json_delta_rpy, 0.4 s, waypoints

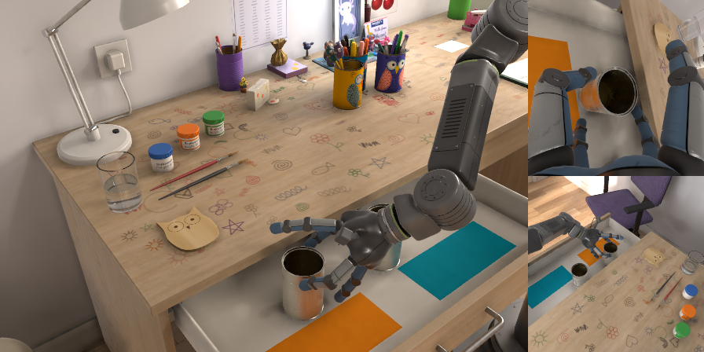R 404 -638 -5, 1 -80 -60, -100 -2 0, 78, tips 0 -47 147, 92 0 145, 0 46 147, -93 0 144. Camera 1064 -589 625, -81 -15 -56, -16 99 -3

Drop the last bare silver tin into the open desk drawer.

{"arm": {"position": {"x": -0.4, "y": 36.4, "z": 75.9}, "rotation": {"roll": -0.7, "pitch": 0.0, "yaw": 0.0}, "grip": 0.64, "thumb": {"thumb_x": 0.0, "thumb_y": -9.8, "thumb_z": 0.1}, "index": {"index_x": 21.5, "index_y": 0.0, "index_z": -13.7}, "middle": {"middle_x": 0.0, "middle_y": 11.8, "middle_z": 0.2}, "ring": {"ring_x": -18.5, "ring_y": 0.0, "ring_z": -12.5}}}
